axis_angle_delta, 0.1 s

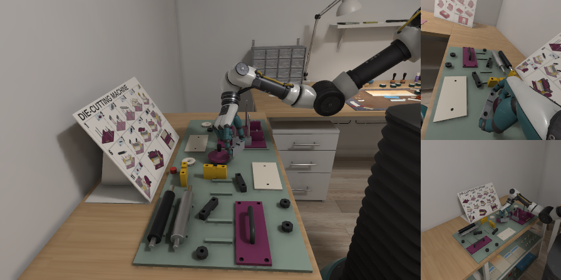R 573 -204 76, -26 24 -93, 69 73 0, 43, tips 15 7 125, 15 86 125, 6 44 66, -10 40 59, -21 40 54. Base. Camera 711 512 455, -7 -90 -44, -99 10 -4

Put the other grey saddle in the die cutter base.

position: -0.7 -2.7 4.5; rotation: 0.01 0.01 -1.00 4.8; gripper: 2.8; thumb: 0.2 3.0 -0.5; index: 0.3 -2.9 -0.4; middle: 0.0 0.0 -0.2; ring: 0.0 0.1 -0.1; little: 0.0 0.1 -0.1
base: 0.0 0.0 0.0
